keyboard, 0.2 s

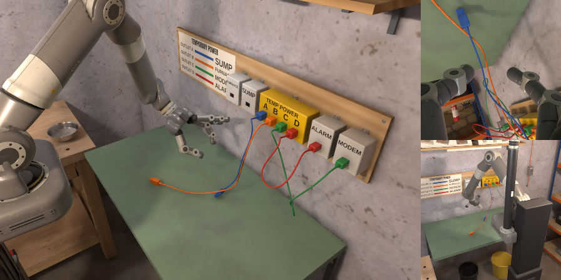R -25 673 942, 68 70 -22, 63 -39 67, 46, tips 0 -36 175, 30 125 157, 0 34 178, -30 125 156. Camera 887, 0 57 83, 100 1 0

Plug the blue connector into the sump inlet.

> d6 f15 s8 k1 q4 j6
